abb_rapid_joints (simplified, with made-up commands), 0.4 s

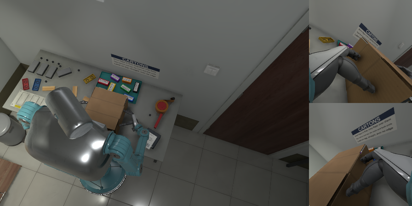R joints -11 18 -10 82 102 -48 -25, 323 -112 166, -12 92 -36, 99 11 -4, 96, tips 15 -12 123, 21 104 125, 4 106 126. L joints -3 30 -38 50 -7 58 109, 293 186 117, 10 -99 -14, -100 -10 0, 96, tips 16 12 123, 21 -106 124, 4 -107 125. Torso joints 523. Base. Camera -184 -404 1758, 40 7 -91, 34 -94 8
T_ROB_R: MoveAbsJ [-10.8,18.5,-9.7,82.3,101.9,-47.6,-24.9], v10, fine, tool0;
T_ROB_R: g_MoveTo 96.0;
T_ROB_R: Set_thumb [15.0,-12.4,122.9];
T_ROB_R: Set_index [21.4,104.4,124.6];
T_ROB_R: Set_middle [4.1,106.2,125.7];
T_ROB_L: MoveAbsJ [-2.7,29.6,-37.7,50.0,-7.3,57.9,109.0], v10, fine, tool0;
T_ROB_L: g_MoveTo 96.0;
T_ROB_L: Set_thumb [15.5,12.0,123.1];
T_ROB_L: Set_index [21.4,-106.0,123.7];
T_ROB_L: Set_middle [3.8,-106.8,125.3];
Set_torso [523.5];
Set_base [0.0,0.0,0.0];

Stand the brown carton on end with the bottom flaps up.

T_ROB_R: MoveAbsJ [-2.6,8.7,-2.5,51.6,117.3,-63.6,-48.7], v400, fine, tool0;
T_ROB_R: Set_thumb [15.0,-12.5,123.3];
T_ROB_R: Set_index [21.2,108.5,122.6];
T_ROB_R: Set_middle [4.1,106.4,125.7];
T_ROB_L: MoveAbsJ [-3.6,29.3,-37.0,51.2,-6.8,56.7,108.3], v20, fine, tool0;
T_ROB_L: Set_thumb [15.1,12.0,123.1];
T_ROB_L: Set_index [21.4,-106.1,123.7];
T_ROB_L: Set_middle [4.1,-105.9,125.4];
Set_base [0.0,0.2,0.0];
